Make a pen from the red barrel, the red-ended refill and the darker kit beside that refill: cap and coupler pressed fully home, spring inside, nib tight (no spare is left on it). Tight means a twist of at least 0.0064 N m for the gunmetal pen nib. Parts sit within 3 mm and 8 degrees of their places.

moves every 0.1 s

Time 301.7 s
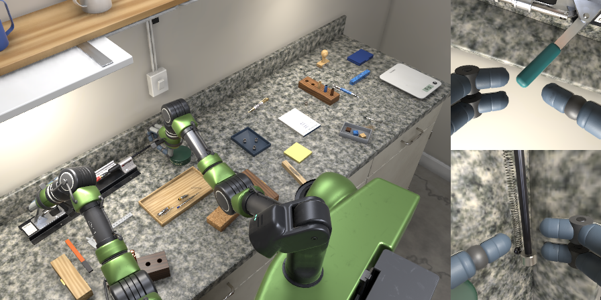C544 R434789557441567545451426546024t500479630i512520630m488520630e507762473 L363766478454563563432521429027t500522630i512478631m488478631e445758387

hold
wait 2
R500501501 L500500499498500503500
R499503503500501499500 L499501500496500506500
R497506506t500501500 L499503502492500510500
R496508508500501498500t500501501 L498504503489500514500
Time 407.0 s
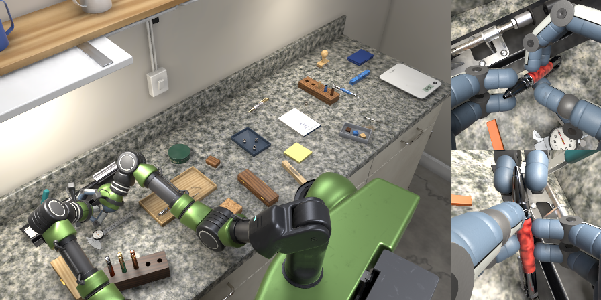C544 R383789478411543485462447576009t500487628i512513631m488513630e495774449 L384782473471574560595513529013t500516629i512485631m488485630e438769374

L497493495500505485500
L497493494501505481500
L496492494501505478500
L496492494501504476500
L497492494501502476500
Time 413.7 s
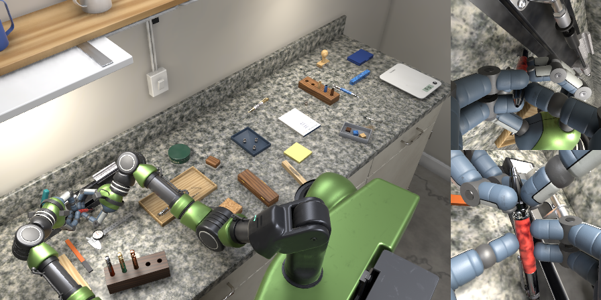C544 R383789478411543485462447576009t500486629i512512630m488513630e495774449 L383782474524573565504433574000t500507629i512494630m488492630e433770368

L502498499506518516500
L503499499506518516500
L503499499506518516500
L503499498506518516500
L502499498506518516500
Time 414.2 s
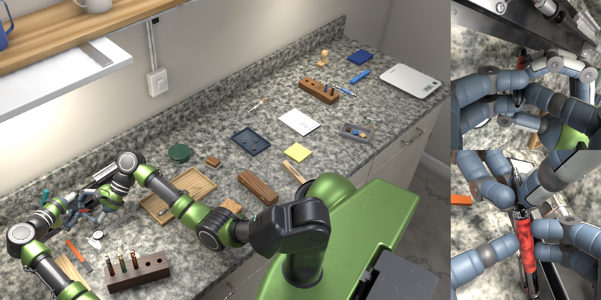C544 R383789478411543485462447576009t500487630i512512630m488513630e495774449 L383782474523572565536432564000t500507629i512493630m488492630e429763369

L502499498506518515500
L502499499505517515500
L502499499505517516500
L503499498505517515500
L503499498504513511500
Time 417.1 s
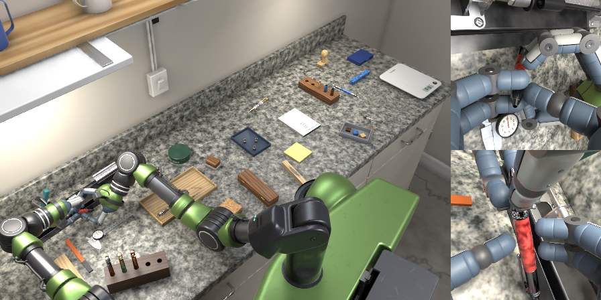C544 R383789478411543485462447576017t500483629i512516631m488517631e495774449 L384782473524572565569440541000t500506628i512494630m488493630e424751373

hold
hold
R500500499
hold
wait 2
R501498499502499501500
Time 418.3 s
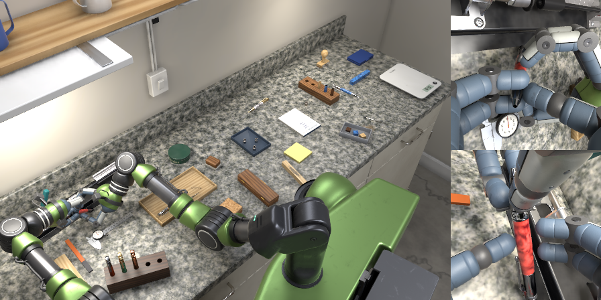C544 R382789478411542484461445574017t500483629i512516631m488517630e494774450 L384782473524572565569440541000t500506628i512494630m488493630e424751373

Rt500504500i500496499m500496500
Rt500505500i500495500m500495500
Rt500502500i500495500
Rt500498500i500495500m500495500
Rt500500499i500499500m500499500
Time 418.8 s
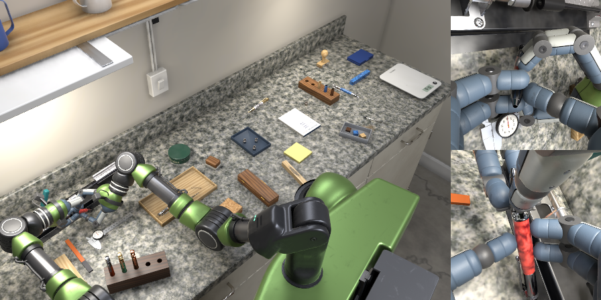C544 R382789478411542484461445574011t500484630i512511631m488512631e494774450 L384782473524572565569440542000t500506628i512494630m488493630e424751373

Rt500504498i500499499
Rt500507497i500499498m500499498
Rt500507497i500498498m500498498
Rt500505498m500497498
hold
hold
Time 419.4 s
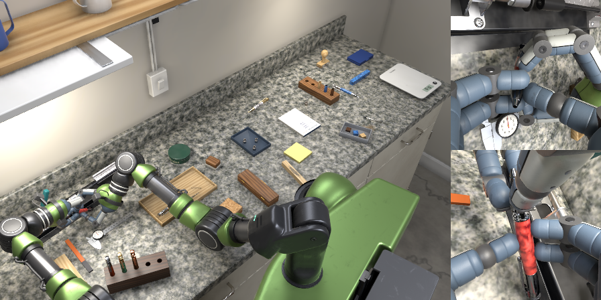C544 R382789478411542484461445574009t500486629i512512630m488513630e494774449 L384782473524572565569440541000t500506628i512494630m488493630e424751373

Lm500499500
Lt500504501i500497501m500497501
Lt500508501i500493501m500494501
Lt500509501i500491501m500493501
Li500492500m500494500
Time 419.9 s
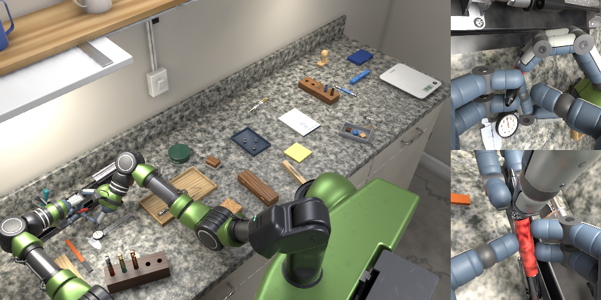C544 R382789478411542484461445574009t500486629i512512630m488513630e494774449 L384782473524572565569440541009t500513629i512488630m488487631e424751373

Li500493500m500495500
hold
Lt500501500
Li500498501
hold
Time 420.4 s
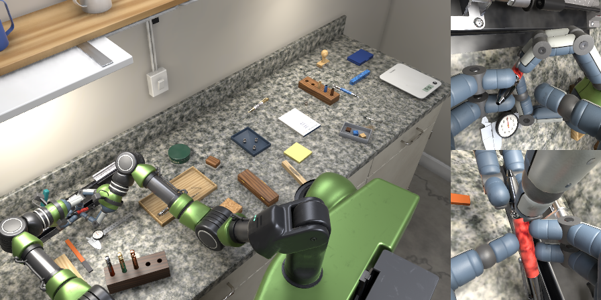C544 R382789478411542484461445573009t500486629i512511630m488513630e494774449 L384782474524572565569440541015t500516629i512483630m488484630e424751373

Li500500501
hold
hold
L503498499i500501500m500501500
L504497499
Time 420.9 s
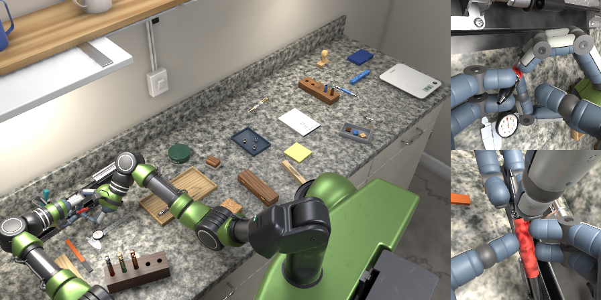C544 R382789478411542484461445574009t500486629i512511630m488513630e494774449 L384782474524572565569440541015t500516629i512484631m488484630e424751373

L506496500i500501500
L506495500i500501500
Ri500499500m500495498 L506495500
L505495500i500502500m500501500
R501499498
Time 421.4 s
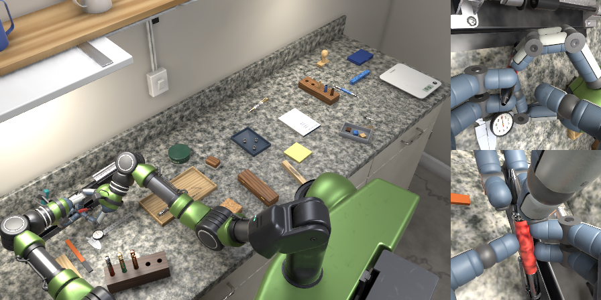C544 R382789478411542484461445574009t500486629i512511630m488513631e494774450 L385781474524573565569440542014t500516629i512484631m488485631e425753373

hold
hold
L503499499m500501500
hold
hold
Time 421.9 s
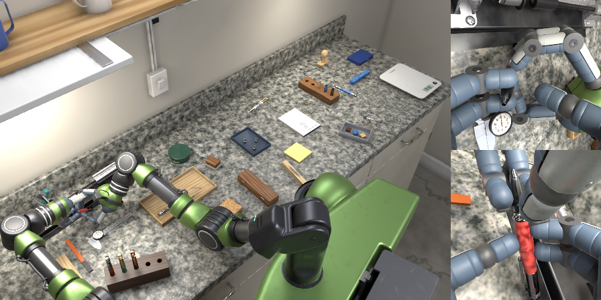C544 R382789478411542484461445574009t500486629i512512630m488513631e494774449 L386781474524572565569440542014t500516629i512485631m488485631e425753373

hold
Rt500505497i500497499m500494496 L502499499
Rt500506497
L502498498
Ri500497500 L501497497i500502499
L501496495
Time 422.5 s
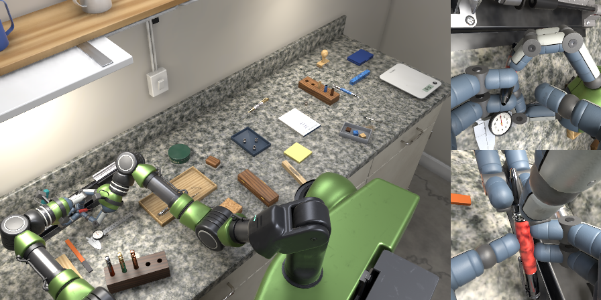C544 R382789478411542484461445574008t500487629i512511630m488513630e494774449 L386781474524572565569440542014t500516629i512485631m488485631e426753373

L501495494
L500494494
L500493493
L500494494
L501495494
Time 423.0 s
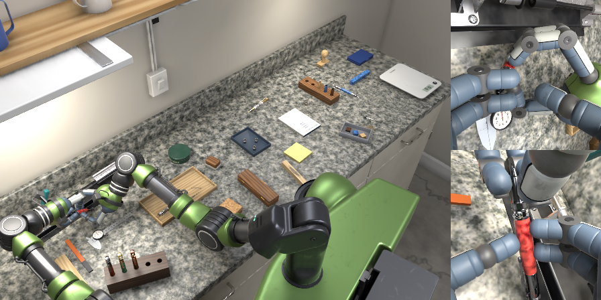C544 R382789478411542484461445574008t500487629i512511630m488512630e494774449 L385779472524572565569440541013t500516629i512486630m488486631e425755372

L501496496m500499500
hold
Li500499500
Li500499501
hold
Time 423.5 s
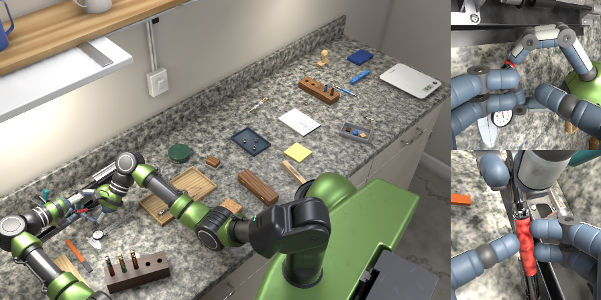C544 R382789478411542484461445574008t500487629i512511631m488512630e494774449 L385778472524572565569440541013t500516629i512486630m488485631e425755372

hold
Li500499500
hold
Ri500496498 L501497497
L500495495500498499500
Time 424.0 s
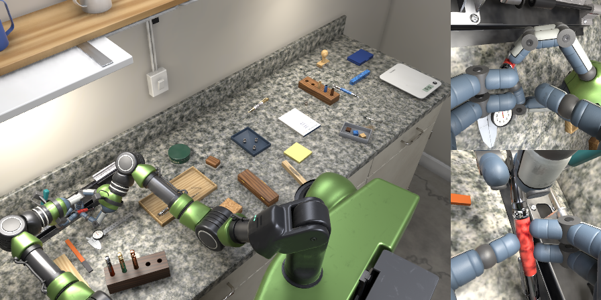C544 R382789478411542484461445574008t500487629i512511631m488512630e494774449 L385778472524572565569440541014t500516629i512485631m488485631e425755372

L498495494500494495500
L497496494500489492500
L496498495500485488500
L495498496500482487500
L496499497499481485500
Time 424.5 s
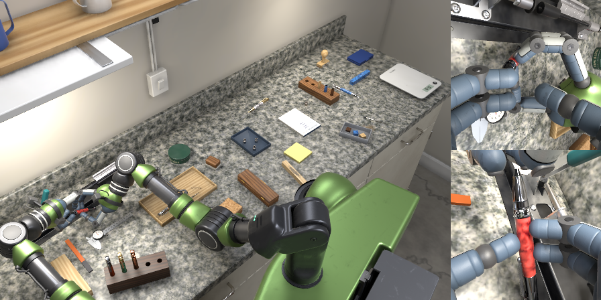C544 R382789478411542484461445574008t500487629i512511630m488512630e494774449 L383777470522570567556434551014t500516629i512485631m488485631e427762368

L497500497497481485500
L498501497496482484500
L498501498496483483500
L498502498496483483500
L498502499496483483500
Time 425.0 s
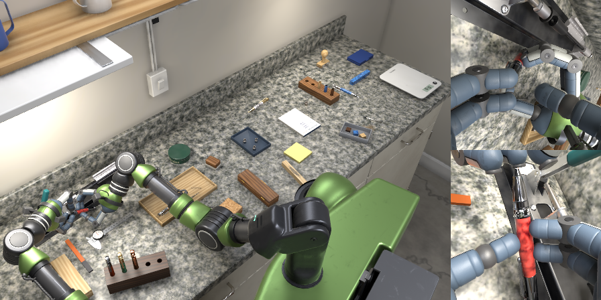C544 R382789478411542484461445574008t500487629i512511630m488512630e494774449 L382778470521569569524428565014t500516629i512485631m488485631e431770365

L499502499496483483500
L500501499495483484500
L501502500495483484500
L501501500495483484500
L501502501496483483500
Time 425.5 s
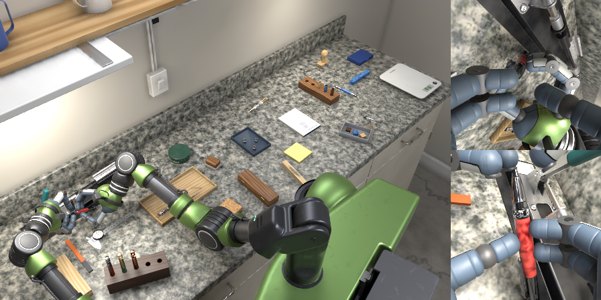C544 R382789478411542484461445574008t500487629i512511630m488512630e494774449 L381779470521570569492431572014t500516629i512486630m488485631e434775364

L501502501496483484500
L501502501496485485500
R501498499 L502501501496487488500
L502501500498491491500i500499502
Li500498503
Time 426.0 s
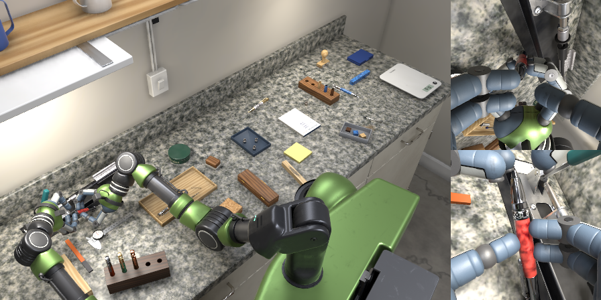C544 R383789478411542484461445574008t500487629i512511630m488512630e494774449 L381779470520569569467438572013t500516629i512487629m488485631e437777364

hold
L501500500500500500500i500496503
Li500496504
Li500495504
hold
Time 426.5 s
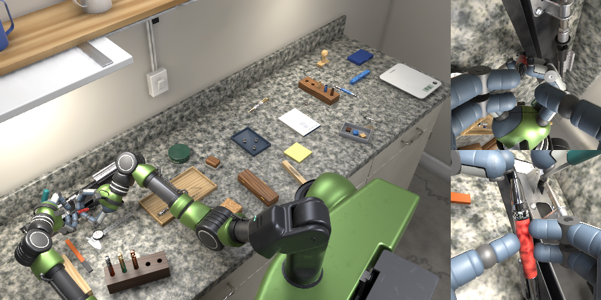C544 R383790478411542484461445574008t500487629i512511630m488512630e494774450 L381779470520569569466439571013t500516629i512487630m488485631e437778364

hold
L501503501502503500500i500495503
L499505501503507500500
L497507502505509500500i500494504
L497508503506510501500
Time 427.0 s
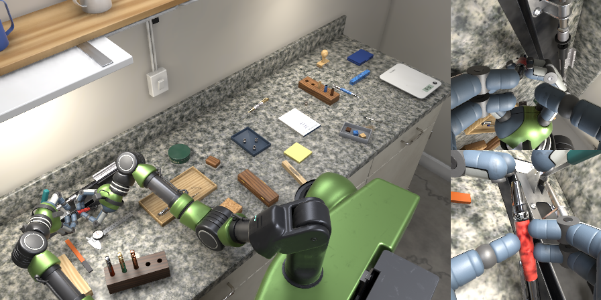C544 R383790478411542484461445574008t500487629i512510630m488512629e494774450 L380780470524568570470437572013t500516629i512486630m488485631e435776364

L500509505505508501500
L503509507
Rt500505498i500496497m500495498 L505508508502503500500
Rt500503499i500498499m500498501 L504505506i500501499
Rt500503499i500498499m500498501 L504503505i500504497
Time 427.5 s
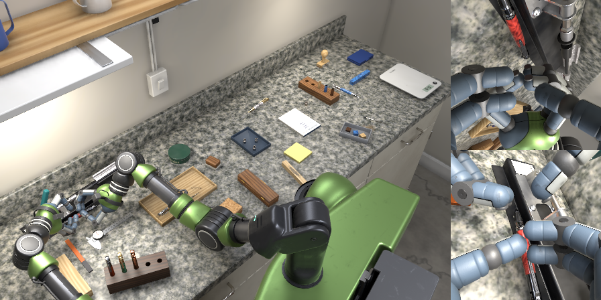C544 R382789478411542484461445574000t500493626i512507628m488507628e494774449 L381784473529565571475434571015t500516629i512482633m488485631e434774365

Rt500501503i500498503m500499503 L503502503
Rt500501504m500498503
Rt500501503i500498502m500497502 L502500500
Rt500501500i500499500m500498500
Rt500505497i500496498m500496498
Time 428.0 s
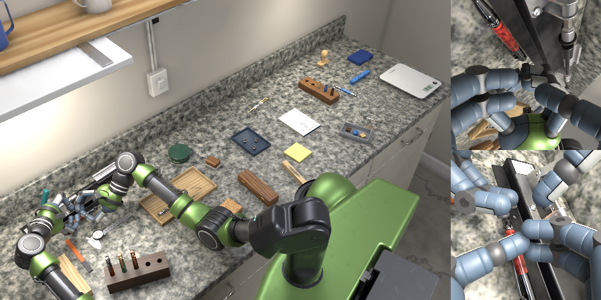C544 R382789478411542484461445574000t500494629i512505631m488505631e494774449 L381784474529565571475434571014t500516629i512485631m488485631e434773365

Rt500506496i500495497m500495497
Rt500505497
Rt500500501i500499500m500499500
Rt500500501
hold
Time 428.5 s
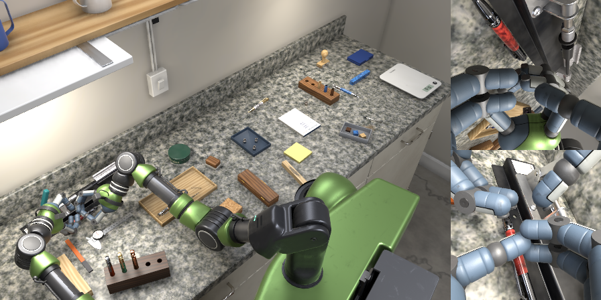C544 R382789478411542484461445574000t500495629i512504630m488504631e494774449 L381784474529565571475434571014t500516629i512485631m488485631e434773365

hold
hold
hold
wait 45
R500497500503497501500t500500499i500500499m500500499 L495499494499498501500
R500494502507494501500t500496500i500504500m500504500 L488498488497497502500
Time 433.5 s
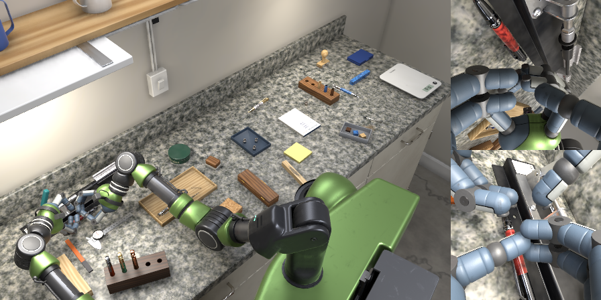C544 R382789478411542483460444572000t500495629i512504630m488504631e494774449 L380784473528565571475434571014t500516629i512485631m488485631e434774365

R499491504512489502500t500490500i500509500m500509500 L477498477494493503500
R499488506515486503500t500488501i500511500m500511500 L469497468491491505500
R500488506517483503500 L468494461487489507500
R501487505519482503500 L473490459485489509500
R502488503519481503500 L484487462484493511500
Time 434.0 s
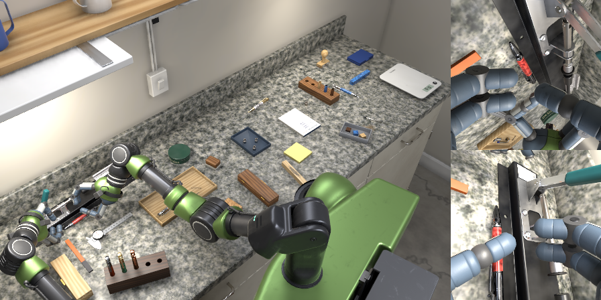C544 R382785480413543475450429550016t500483630i512515630m488515630e491767452 L369783461514576563471442576014t500516629i512485631m488485631e432775361

R502489502519480503500 L492487467484498513500
R503491500519480502500 L497489473485504514500
R503493499519480502500 L499492480487508514500
R504495497519480501500 L499494486491509512500
R504497496519481501500 L499496490494508509500
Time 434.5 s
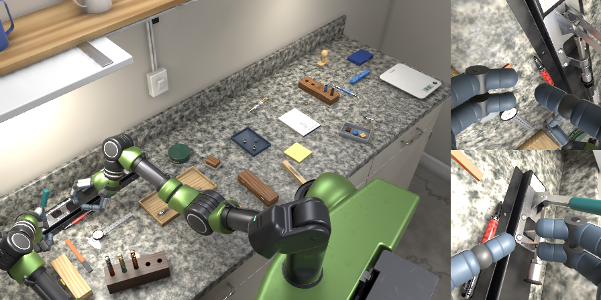C544 R383783480421549464443419516017t500482630i512516630m488516631e487760454 L367780452503587549485452586014t500516629i512485631m488485631e432775361

R504498496519481501500 L500498494496506506500
R503500495519481501500
R503501495519480501500
R503502495519480501500
R503503495519480501500
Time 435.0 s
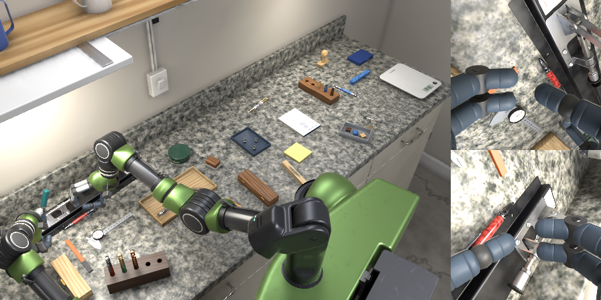C544 R384783478430558458445419480017t500482630i512516630m488516631e484757452 L367780451501588547491454588014t500516629i512485631m488485631e431774361

R503504495519480501500 L501499499
R503504496519480501500
R502504496518479501500
R502503497518479501500
R502502498518479501500
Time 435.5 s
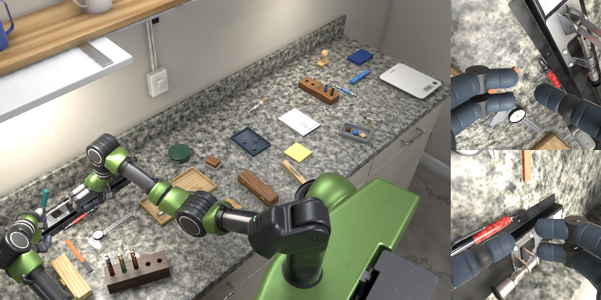C544 R384785477442568455456428447017t500482630i512516630m488516631e482756449 L367780451501588547491454588014t500516629i512485631m488485631e431774361

R502501498518479500500
R502499498518479500500
R502498498518480500500
R502496499518480500500
R501495499518480500500
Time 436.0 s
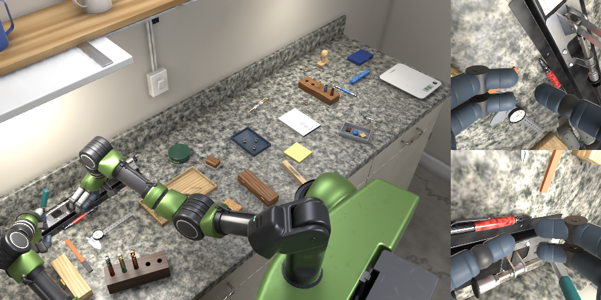C544 R385785477454579458474444422017t500482630i512516630m488516631e480756446 L367780451501588547491454588014t500516629i512485631m488485631e431774361

R501494499518479500500
R501494498518479499500
R502493498518479499500
R502493498519480499500
R502493497519480499500
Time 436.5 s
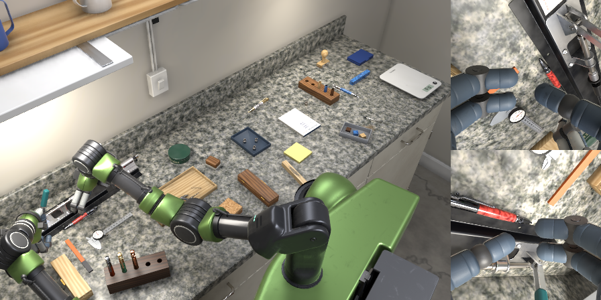C544 R385783476466588468498465406017t500482630i512516630m488516631e478756443 L367780451501588547491454588014t500516629i512485631m488485631e431774361

R501494497519480499500
R500495497518480499500
R499497497518480499500
R499499498519480499500
R499502497519480499500
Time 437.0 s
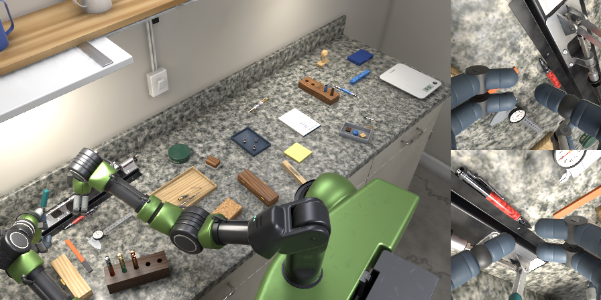C544 R385782476474595481521486403017t500482630i512516630m488516631e478759438 L367780451501588547491454588014t500516629i512485631m488485631e431774361

R498504497519480498500
R497507498518480498500
R496509499518480498500
R495513499518480498500
R494515500518479498500
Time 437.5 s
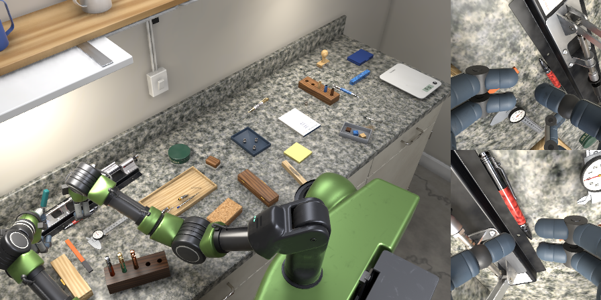C544 R383786476480598500549510413017t500482630i512516630m488516631e479765433 L367780451501588547491454588014t500516629i512485631m488485631e431774361

R492517500518479498500
R491518500518480498500
R492516500515483498500
R494514500512486498500
R497508501508491499500
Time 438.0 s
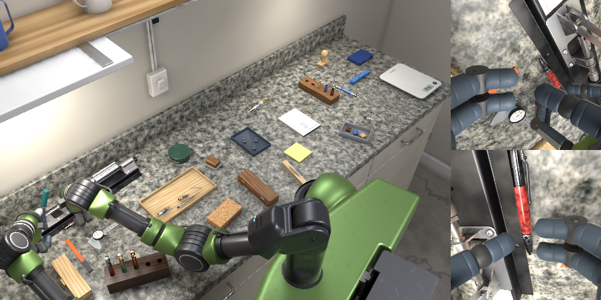C544 R380793476482597516568524431017t500482630i512516630m488516631e480769430 L367780451501588547491454588014t500516629i512485631m488485631e431774361

hold
hold
hold
R501499499
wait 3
L501499500
L500499501
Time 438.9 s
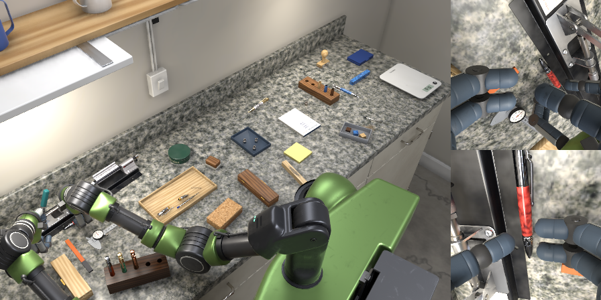C544 R379793477482597518570526434017t500482630i512516630m488516631e481770429 L367780451501588547491454588014t500516629i512485631m488485631e431774361

hold
hold
hold
hold
R501503500t500502499i500499500m500499500
R500508501499500500500t500504498i500497499m500497499
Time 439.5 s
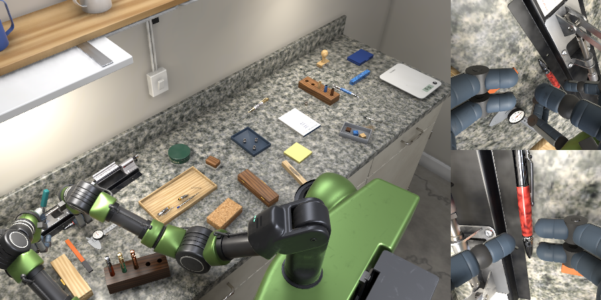C544 R379794477482597518570526434015t500483629i512515630m488515630e481770429 L366780451501588547491454588014t500516629i512485631m488485631e431773361

R499513502499500499500t500502499i500499500m500499500
R499514503t500504498i500497499m500497499
R499513502t500499501i500500501m500500501
R500511501t500499501
R500509501
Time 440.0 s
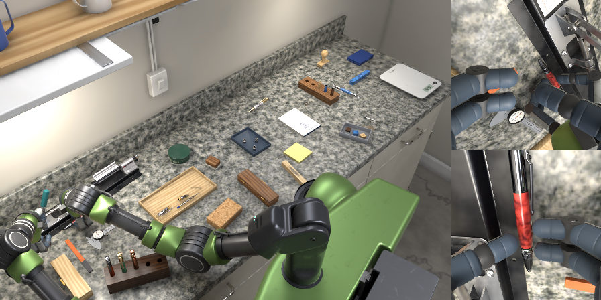C544 R379799477483597517570524433012t500485629i512514631m488514631e481770430 L366780451501588547491454588014t500516629i512485631m488485631e431773361

R500507500m500501500
R502504499499500499500
R503502498498500498500
R505500497496500496500
R506500496495500495500
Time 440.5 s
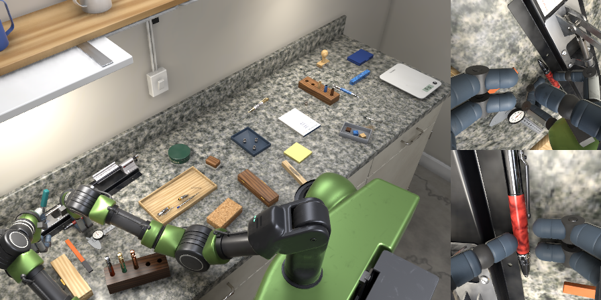C544 R379801477485598515571521433013t500484629i512514631m488515631e481769430 L366780451501588547491454588014t500516629i512485631m488485631e431773361

R506500496494500494500
R506501495494500494500
R506501496494500493500
R506502496493500493500
R506502496493500493500
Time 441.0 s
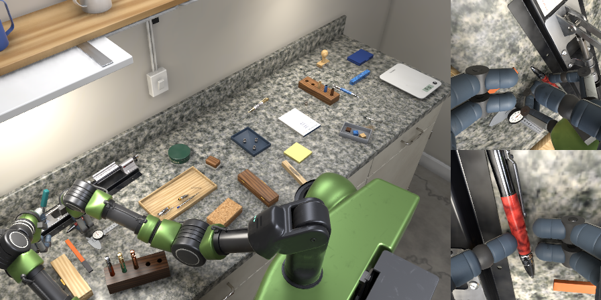C544 R381801475493600506572509431013t500484629i512514631m488515631e478765431 L366780451501588547491454588014t500516629i512485631m488485631e431773361

R506502496494500493500
R505503496495500494500
R504503497496500496500
hold
hold
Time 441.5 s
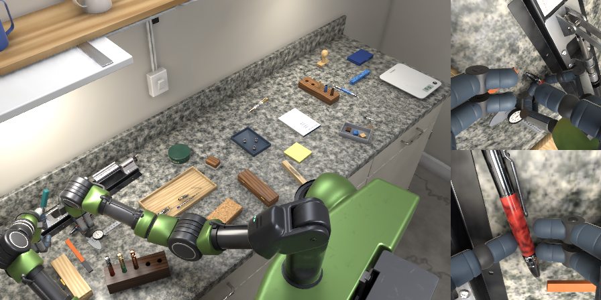C544 R382802474499600500573501431013t500484629i512514631m488515631e476761433 L366780451501588547491454588014t500516629i512485631m488485631e431773361

R502501499499500499500
hold
Rt500501501
hold
hold
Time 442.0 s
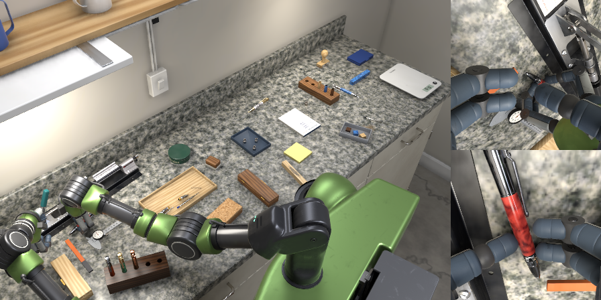C544 R382802474500600500573500431013t500485629i512514631m488515631e476760433 L366780451501588547491454588014t500516629i512485631m488485631e431773361

R502501499t500499501i500495500m500495500
Rt500499500
Ri500495500m500500499
Ri500499499m500499499
Rt500503499i500499499m500498499
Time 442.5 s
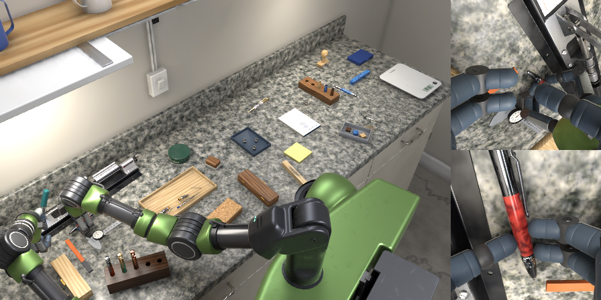C544 R382802474500600500573500431011t500484629i512510631m488513630e476760433 L366780451501588547491454588014t500516629i512485631m488485631e431773361

Rt500505498i500498498m500496499
Ri500497498m500496498
hold
hold
R502497499498500502500
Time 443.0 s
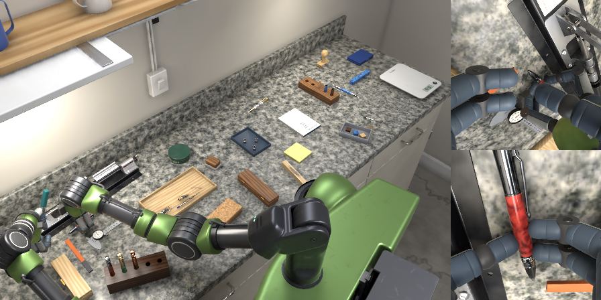C544 R382802474500600500573500431008t500486628i512510630m488512630e476760433 L366780451501588547491454588014t500516629i512485631m488485631e431773361

R502494499495500505500
R503490500491499508500
R504486500488499511500 L502499500
R506484500486498514500 L504499502502500498500
R508484500486498515500 L507499504503500495500
